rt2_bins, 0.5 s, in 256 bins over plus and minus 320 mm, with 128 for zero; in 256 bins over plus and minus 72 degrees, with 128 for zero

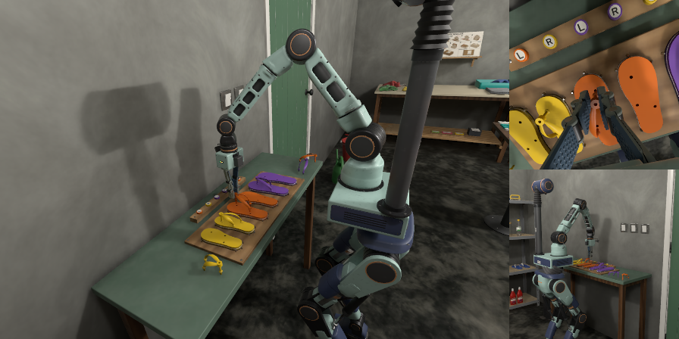R 485 117 76, 0 1 -100, -13 -99 -1, 14. Base. Camera -40 858 612, 44 -78 -44, -88 -47 -6

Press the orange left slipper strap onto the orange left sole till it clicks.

0 128 128 122 128 128 128 255 128 128 128
